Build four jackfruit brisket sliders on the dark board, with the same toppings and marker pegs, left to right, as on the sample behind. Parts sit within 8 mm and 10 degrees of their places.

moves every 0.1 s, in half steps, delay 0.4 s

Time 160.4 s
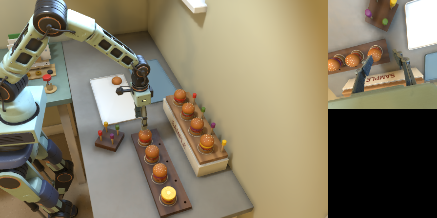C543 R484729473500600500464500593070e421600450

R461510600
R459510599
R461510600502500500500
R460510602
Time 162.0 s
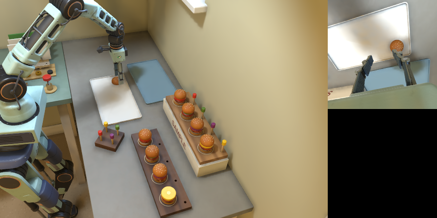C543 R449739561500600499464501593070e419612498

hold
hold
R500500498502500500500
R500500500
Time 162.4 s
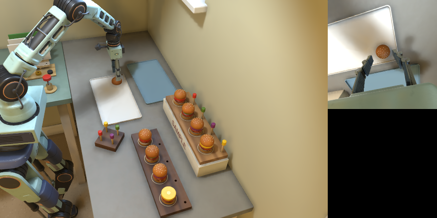C543 R445745573500600499464501593070e418620508

hold
R500506500
R500516500
R500528500
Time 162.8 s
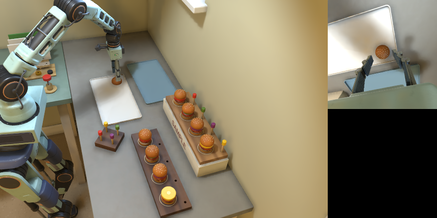C543 R445745573500600500464500593070e418620508

R500538500
R500538500
R502524500
R500512500
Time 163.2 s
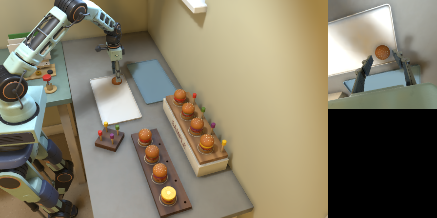C543 R445747573500600500464500593070e419621509

hold
hold
hold
R500498500500500500477
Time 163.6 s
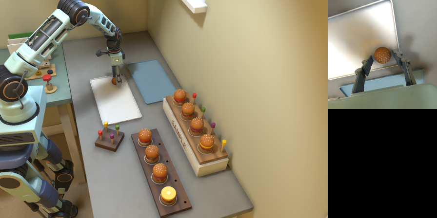C543 R445754573500600500464500593070e420625511

hold
R500500500
hold
hold
hold
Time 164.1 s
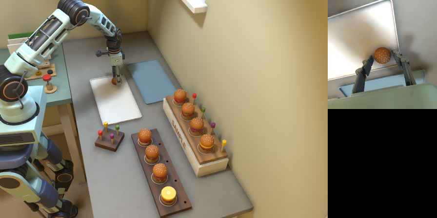C543 R445754573500600500464500593064e420625511

R500492500
R500476498
R506454487
R513436465
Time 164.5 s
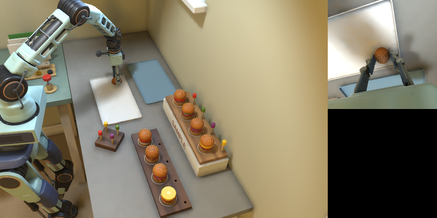C543 R445754573500600500464500593049e420625511

R522434442
R530444423
R536460410
R539472404
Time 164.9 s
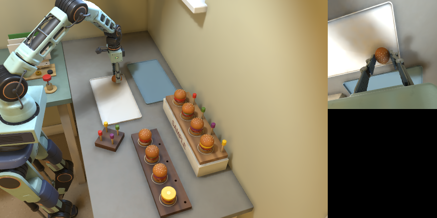C543 R446745570500600500464500593048e418618506

R539482400e509470435
R540488398e509476435
R540492398e506478440
R539492400498500500500e503482444
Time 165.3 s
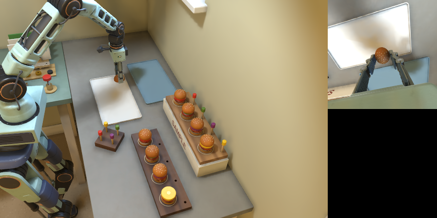C543 R452736554500600501464499593048e418610496

R539494400
R541494401
R539494400
R539494400
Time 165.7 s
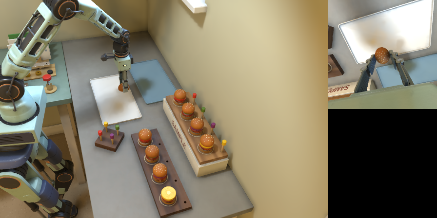C543 R460733532500600501464499593048e419603482

R539494400
R541494399
R541494399
R541494399
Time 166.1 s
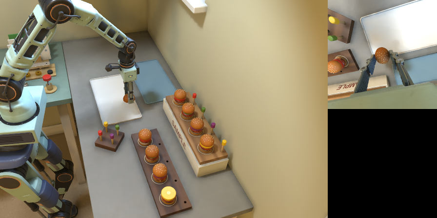C543 R469731510500600501464499593048e419600469

R539494400
R539494400498500500500
R539494400e506510450
R539494402
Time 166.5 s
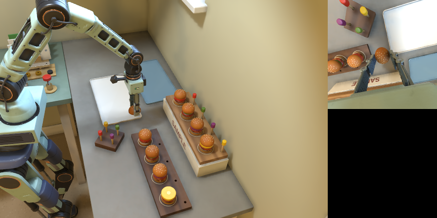C543 R477730488500600501464499593048e420599459

R541494399
R541492401
R539494402
R540494398
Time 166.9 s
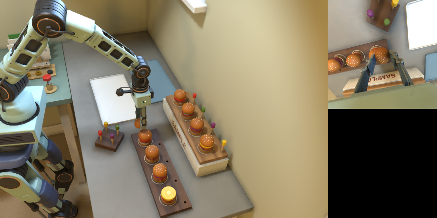C543 R486729466500600500464499593048e421601448

R539494400
R541494401
R541494401
R541494401
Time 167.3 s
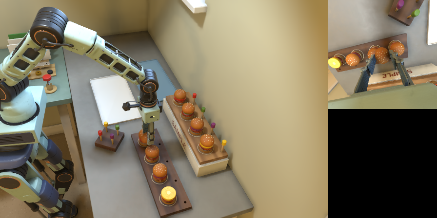C543 R495727441500600501464499593048e423606436

R539494400
R539498400
R541508402
R541522404e528566457
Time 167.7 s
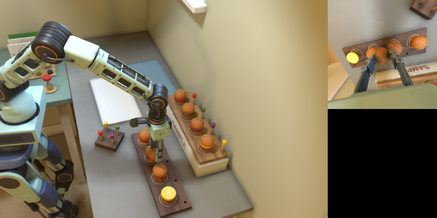C543 R504726420500600501464499593048e427613427

R532534424e525564463
R518544456
R508538483
R505520495
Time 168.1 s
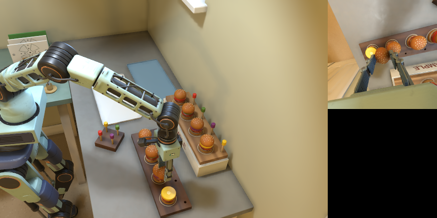C543 R511727401500600501464499593048e431621420

R502506498
hold
hold
hold
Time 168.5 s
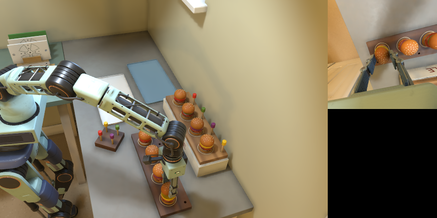C543 R514735392500600501464499593048e435632414

R500514500
R500526500
R500526500
R500514500
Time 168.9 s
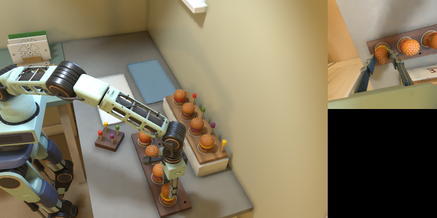C543 R514736392500600500464500593048e435633414

hold
hold
R500502500500500500520
hold
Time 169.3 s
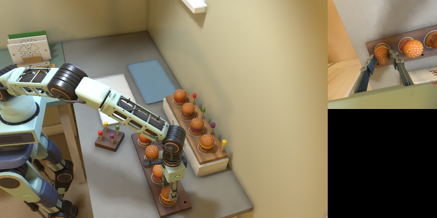C543 R514740392500600500464500593048e436635414

R500500500
hold
hold
hold
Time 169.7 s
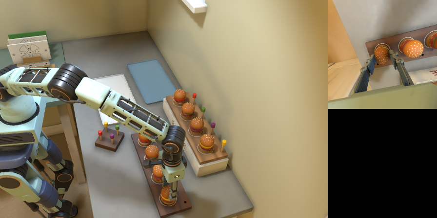C543 R514740392500600500464500593056e436635414

R500492500
R500476500
R498456502
R493442505
R479448519500496500500
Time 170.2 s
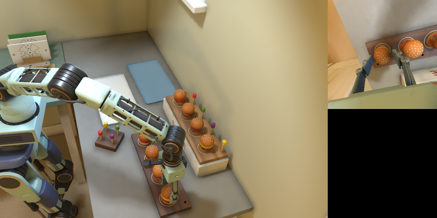C543 R514740392500600500464500593068e436635414

R457466539502490498500
R434486556507482495500
R420496568509476493500
R418500574509472493500
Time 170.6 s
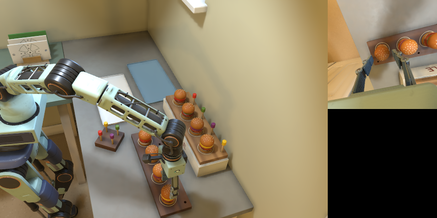C543 R514732392500600500464500593068e434630415

R418502574509472493500
R418502574509472495500
R415502576509472495500e439458500
R415502576511472493500e440464498
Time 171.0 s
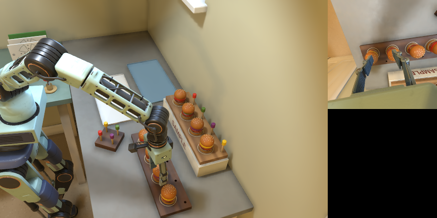C543 R499727405505600505451498587068e419610417

R416502572511472493500e443468503
R418502574509472495500e447470505
R418502574509472495500e451474504
R418502574511472493500e451478504
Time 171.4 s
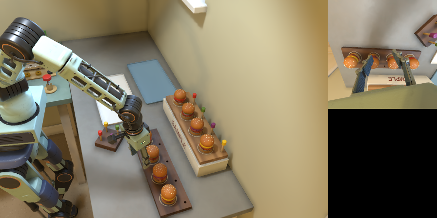C543 R484727420509599511435498576068e409602418

R418502572511472493500e453482502
R418504572511472495500
R418504572511472495500
R427508565509476495500
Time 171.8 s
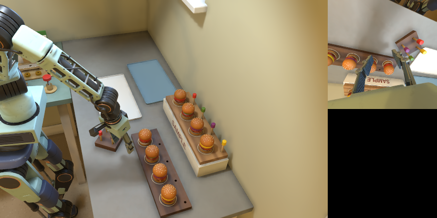C543 R464727438512597520419498559068e394593421

R445514549506482497500
R466514532504490499500
R486510514
R497506504
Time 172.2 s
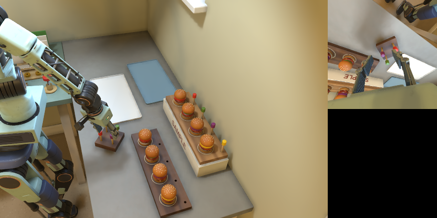C543 R447727454512595529409499541068e385590421

hold
hold
hold
R500502500500500500468
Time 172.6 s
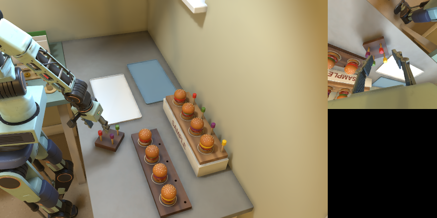C543 R441729460512594532406500535068e386591420

R500506500
R502512500
R502518500
R504528501
R502538500
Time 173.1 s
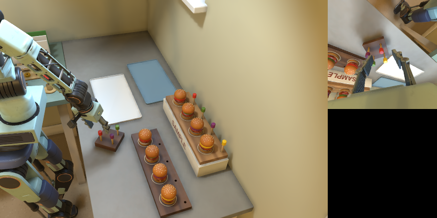C543 R441730460512594532406500535068e386591420

R502530500
R500516500
R500506500
hold
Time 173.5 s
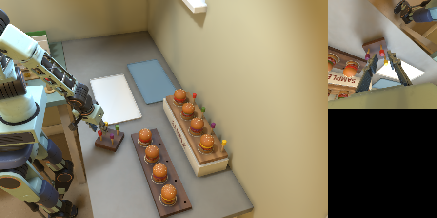C543 R441734460512594532406500535036e391593418

R500500500
hold
R500500500500500500476
R500500500
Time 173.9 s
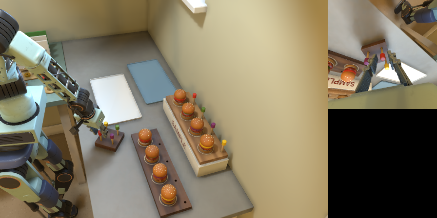C543 R441739460512594532406500535036e396596417

hold
hold
hold
R500500500500500500493
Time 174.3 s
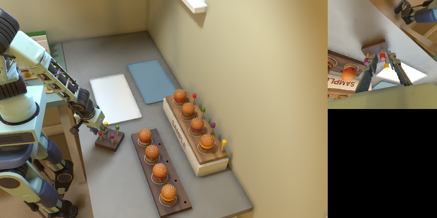C543 R441739460512594532406500535027e395596417

R500496500
R500484500500500500504
R500466500
R500438500
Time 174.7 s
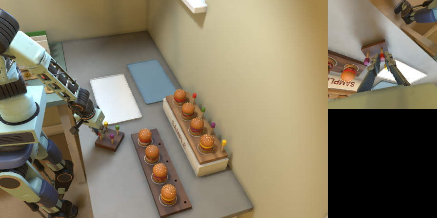C543 R441739460512594532406500535016e395596417

R504418499
R518418500502506500500
R534428500502514500500
R542448501502524500500
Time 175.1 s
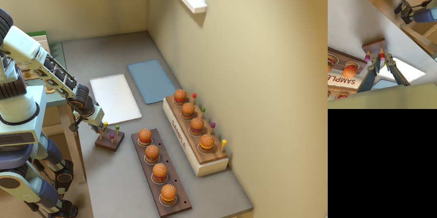C543 R441733460512594532406500535016e391593419

R544464502502532500500
R544474500500538500500
R544480500500538498500
R544486500500536498500
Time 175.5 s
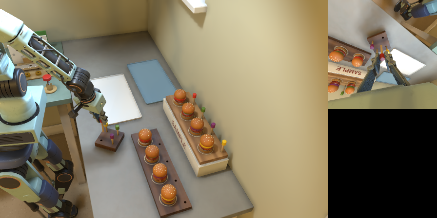C543 R446716460514594530409500542016e377586428

R545486498500538498500
R544490500500538498500
R544490500500538498500
R544492500500536500500
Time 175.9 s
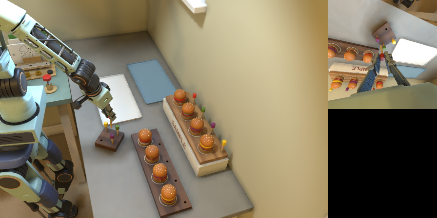C543 R455711460522594526424500565016e377584436

R545494498500536500500
R542496499500538498500
R542494499500538498500
R542496499500538498500
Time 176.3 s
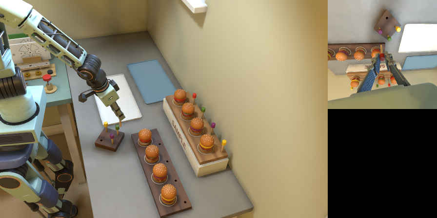C543 R465709460528594519445499584016e380583441

R544498500500538498500
R542500499500536498500
R540500499500536500500
R542502499500538500500
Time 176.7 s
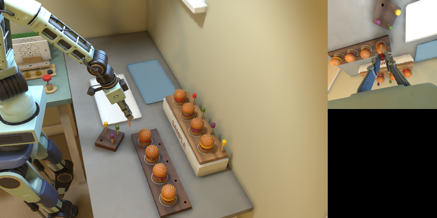C543 R474708459532594511470499595016e385584444

R542504499500538500500
R542506499500538498500
R540510499500538498500
R542514499500538498500
